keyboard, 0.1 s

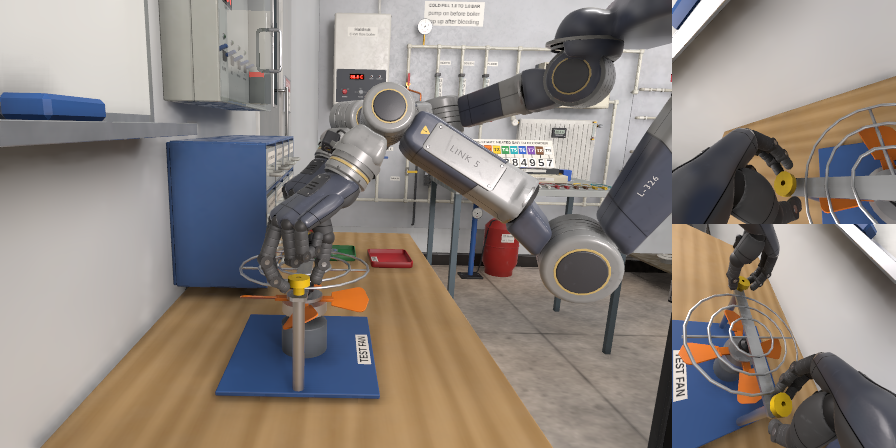R -41 193 807, 0 100 1, -72 0 -70, 30, tips 13 26 124, 25 70 125, 6 71 125, -10 43 56, -22 42 51. L -43 192 573, 0 100 0, 88 0 47, 32, tips 15 -24 124, 24 -71 126, 7 -71 126, -10 -41 62, -22 -39 58. Base. Camera 359, 0 21 98, 100 -2 0

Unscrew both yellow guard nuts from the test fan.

R> s1 e8 z2 ring 0 1 1 little 0 -2 3 L> e8 ring 0 0 1
